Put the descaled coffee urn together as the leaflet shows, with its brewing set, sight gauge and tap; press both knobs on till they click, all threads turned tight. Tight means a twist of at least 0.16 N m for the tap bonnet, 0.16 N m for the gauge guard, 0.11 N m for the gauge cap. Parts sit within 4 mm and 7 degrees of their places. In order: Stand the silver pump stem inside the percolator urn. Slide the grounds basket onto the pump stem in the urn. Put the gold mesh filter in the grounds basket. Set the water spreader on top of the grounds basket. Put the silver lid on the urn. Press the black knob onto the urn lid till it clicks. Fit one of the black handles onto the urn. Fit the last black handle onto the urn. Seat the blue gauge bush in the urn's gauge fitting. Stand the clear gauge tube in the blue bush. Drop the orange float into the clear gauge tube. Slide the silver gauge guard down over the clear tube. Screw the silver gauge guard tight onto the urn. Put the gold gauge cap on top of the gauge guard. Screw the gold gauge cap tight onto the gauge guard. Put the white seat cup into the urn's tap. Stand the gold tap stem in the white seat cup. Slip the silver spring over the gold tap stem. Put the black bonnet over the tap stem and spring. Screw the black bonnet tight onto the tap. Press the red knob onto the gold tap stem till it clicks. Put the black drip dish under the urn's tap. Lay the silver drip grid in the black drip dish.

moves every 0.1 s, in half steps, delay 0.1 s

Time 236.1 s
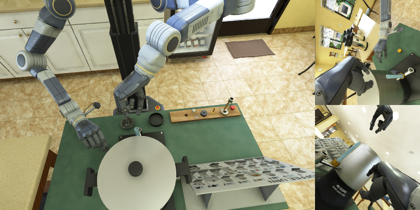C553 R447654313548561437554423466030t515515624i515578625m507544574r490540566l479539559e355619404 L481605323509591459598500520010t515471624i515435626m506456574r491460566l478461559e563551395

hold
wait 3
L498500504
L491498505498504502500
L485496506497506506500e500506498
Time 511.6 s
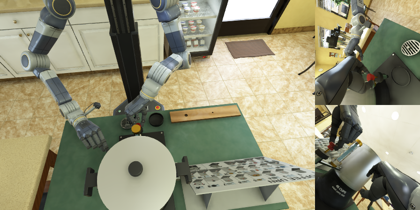C553 R447653313548561437553423466027t515518624i515576625m506543574r490540566l478539560e357622406 L478651338509589455598501521010t515471624i515438625m507455563r490457556l478458551e530637426

L502522502
L502522502
hold
hold
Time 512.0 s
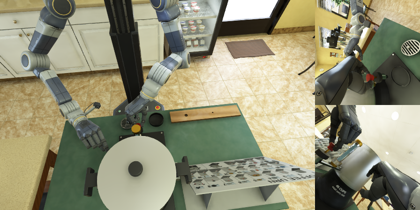C553 R447653313548561437553423466027t515518624i515576625m506543574r490540566l478539560e357622406 L478651338509588454598501521010t513471623i515437625m507455563r490457556l478458551e529638426

L502508500t504484496i503519494
L502500500t504486497i503517495m500500499
L500494500t503488497i502516495
L500488502i502514496
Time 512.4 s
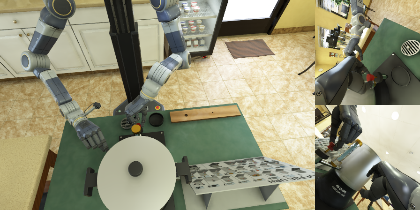C553 R447654312548561437553423466027t515518624i515576625m506543574r490540566l478539560e357622406 L478651338509589455598500521011t514472624i515438626m507455562r490457556l478458551e530637425

L500488504t502488497i502513496
Lt501489497i502512496
hold
Lt500489498i502511497
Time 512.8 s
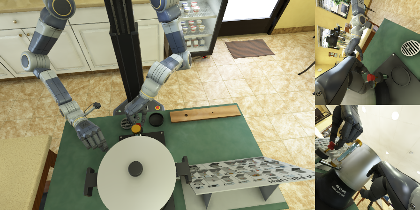C553 R447653312548561437553423466027t515518624i515576625m506543574r490540566l478539560e356622406 L478650338509589456598500521011t515473624i515438625m507455562r490457556l478458551e530637424

Lt499489498
L502500502
L502506502t499491498i501508498
Lt500497499i500503499
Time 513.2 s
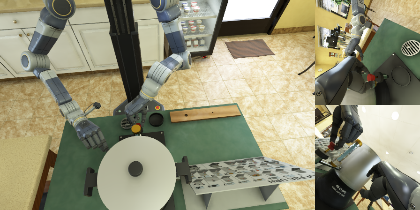C553 R447653312548561437553423466027t515518624i515576625m506543574r490540566l478539560e356622406 L478650338509589455598500521011t514472624i516438626m507455562r490457556l478458551e530637425

Lt501501500i500499500
Lt501503500i500498500
Lt501503500i500497500
Lt501504500i500496500
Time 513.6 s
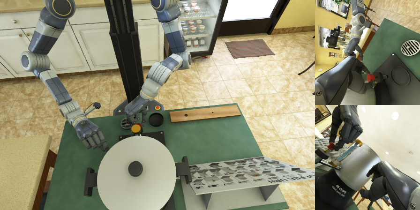C553 R447653312548561437553423466027t515518624i515576625m506543574r490540566l478539560e357622406 L478651338509589455598500521015t514475624i516435626m507455562r490457556l478458551e530637425

Lt501505500i500492500m500501505r500501502l501502502
Lt500503500m499501506r500502506l501502505
Lm499500506r500501504l500501504
Lm499500506r500501503l500501502
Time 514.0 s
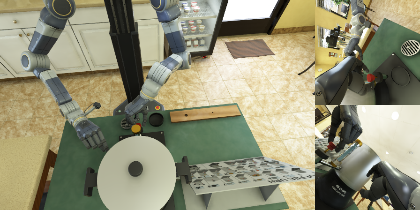C553 R447653312548561437553423466027t515518624i515576625m506543574r490540566l478539560e357622406 L478651338509589455598500521022t515479624i516427626m506456568r490459561l479460555e530637425

Lm500500506r500500502l500500502
Lm500501504
Lm500500502r500500502
Lr500500502l500500502
Lr500500502
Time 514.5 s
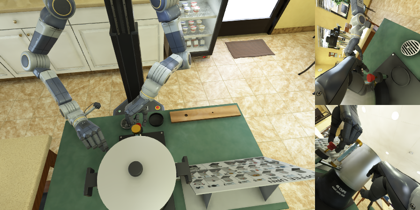C553 R447653312548561437553423466027t515518624i515576625m506543574r490540566l478539560e357622406 L478651338509589455598500521023t515479624i516427626m506457574r490459564l478461558e530637425

Lr500500502
L500494504l501500501
L501490506502498500500t500503500i499497499
L503492512508494501500t500512500i499489499
L504498519512490503500t500520500i499481500
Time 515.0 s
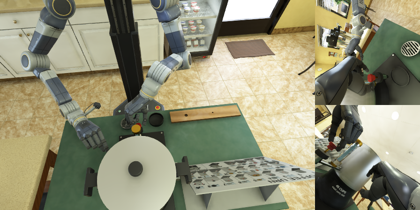C553 R447653312548561437553423466027t515518624i515576625m506543574r490540566l478539560e357622406 L478650339510590457598500522025t515481624i515425625m506457574r490459565l479461559e530637425

L507502527517484506500t500525500i500476500r500501501
L510508535523478507500t500519499i500484500
L513518546529474511500i501491499
L514528554533470514500
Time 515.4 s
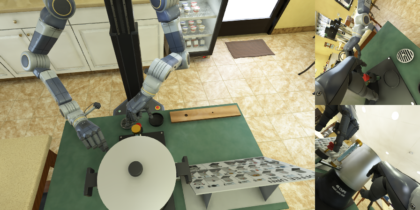C553 R447653312548561437553423466027t515518624i515576625m506543574r490540566l478539560e357622406 L480652347509597476593500538065t515508624i515399625m506457574r490460566l479461559e527639428

L518534556534466518500
L520538556536466520500
L522540555534466522500
L525542551532466523500
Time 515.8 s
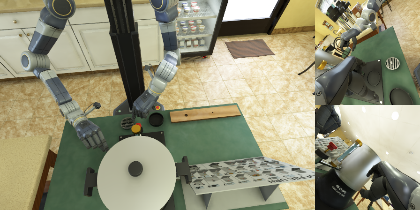C553 R447653313548561437553423466027t515518624i515576625m506543574r490540566l478539560e357622406 L484660360497600503580501560066t515509624i515399625m506457574r490460566l479461559e515642441

L528546543531466525500
L532550536531466527500
L535554530527466529500
L536556522523468531500
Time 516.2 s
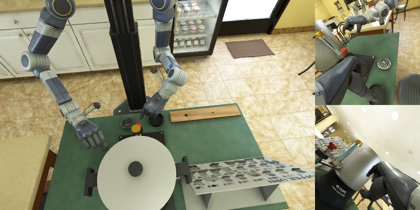C553 R447653313548561437553423466027t515518624i515576625m506543574r490540566l478539560e357622406 L489670368476595520564500577066t515509624i515399625m506457574r490460566l479461559e505643447

L535554516519470528500
L535552512515474526500
L527546507512480521500
L522536504508484515500
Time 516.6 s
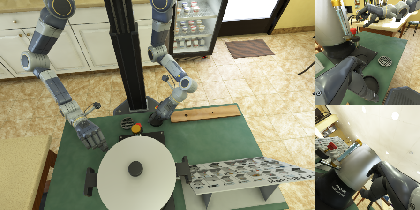C553 R447653312548561437553423466027t515518624i515576625m506543574r490540566l478539560e357622406 L496682371450583524544500590067t515509624i515399625m506457574r490460566l479461559e499642448

L514526503505490509500
L508518503502494504500
L504512502
L502508502
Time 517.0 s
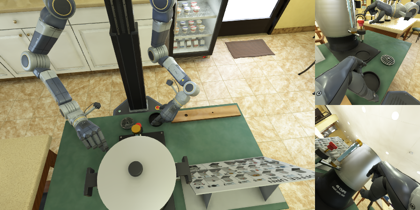C553 R447653312548561437553423466027t515518624i515576625m506543574r490540566l478539560e357622406 L498687372445580523539500592067t515509624i515399625m506457574r490460566l479461559e499642448

L500504502500500500500
hold
hold
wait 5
L502508502
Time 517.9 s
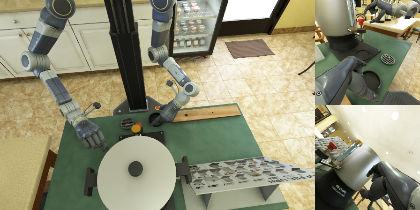C553 R447653312548561437553423466027t515518624i515576625m506543574r490540566l478539560e357622406 L498687372445580523539500592067t515509624i515399625m506457574r490460566l479461559e499642448

L500520502
L500526500500502500500
L500526500
L500524502
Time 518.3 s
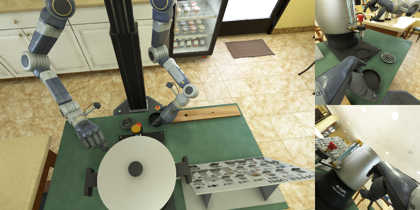C553 R447653313548561437553423466027t515518624i515576625m506543574r490540566l478539560e357622406 L498691372445580524540500592067t515509624i515399625m506457574r490460566l479461559e500642448

L500518502
L500510502
hold
hold
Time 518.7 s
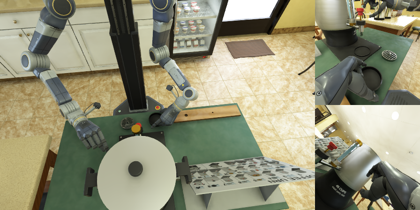C553 R447653312548561437553423466027t515518624i515576625m506543574r490540566l478539560e357622406 L497695372445580524540500592067t515509624i515399625m506457574r490460566l479461559e501642447

Lt500494500i499503500
Lt500493500i499504500
Lt500493500i500503500
Lt500494500i500499499
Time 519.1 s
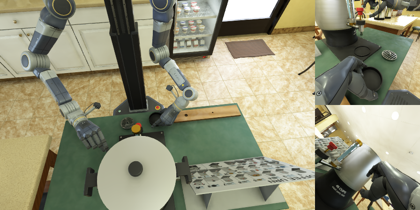C553 R447653312548561437553423466027t515518624i515576625m506543574r490540566l478539560e357622406 L497695372445580524540500592057t515503624i515405627m506457574r490460566l479461559e501642447

Lt500494501i500497499r500500499
Lt500491502i500502501m500500498r500500497l500500498
Lt500489502i500505501m500500497
Lt501490501i500506501m500500497r500500497l501500497
Li500508501m500500497r500500497
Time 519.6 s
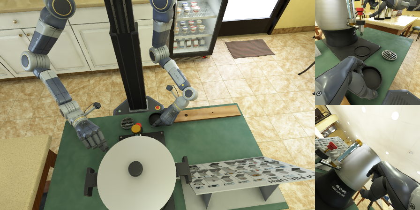C553 R447653312548561437553423466027t515518624i515576625m506543574r490540566l478539560e357622406 L497695372445580524540500592054t515499625i515404627m506456572r490460564l479460558e501642447

Lt500493500m500500497r500500497l501499498
Lt500492500m500500497r500500497l500500498
L502498502t500491500m500500497r500500497l500500498
L500494500500498500500
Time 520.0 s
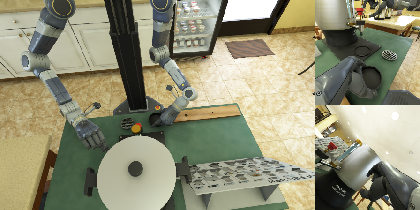C553 R447653312548561437553423466027t515518624i515576625m506543574r490540566l478539560e357622406 L497695372445580524540500592053t515499625i515406627m506456568r490460561l479460555e501642447

L500488498500496500500t500490500i500508501m500500497r500499497l500499498
L496484496500490500500
L493480491500482500500i501509501m500499497l500499498
L488474483500474500500e457494507
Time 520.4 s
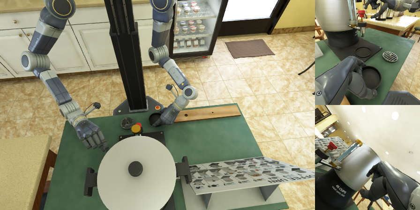C553 R447653312548561437553423466027t515518624i515576625m506543574r490540566l478539560e357622406 L497693370444580521534500594052t515498624i515406626m506456565r490460557l478459552e497642448

L484468476500468500500r500499499l500499499
L481468470500458500500
L478470465500452500500
L476474463500448500500i500509501r499498499
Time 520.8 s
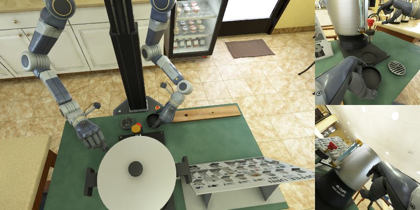C553 R447653312548561437553423466027t515518624i515576625m506543574r490540566l478539560e357622406 L493686364440580505507499600053t515498624i515405626m506455563r490459556l478458551e484639451

L474478461498446500500e418464513
L472486459498446500500
L472494459500444500500e406446492
L472500459500446500500e389428466
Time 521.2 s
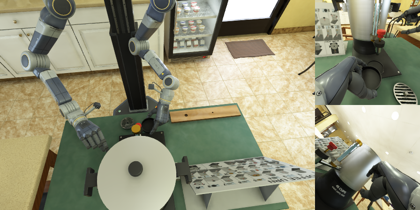C553 R447653312548561437553423466027t515518624i515576625m506543574r490540566l478539560e357622406 L487682354443580480467500594053t515498624i515405626m506455563r490457556l478458551e466630453

L472506457498448500500e388412442
L472512459498452498500e405408432
L474516465500458498500e431416434
L481518474500466500500e459440447
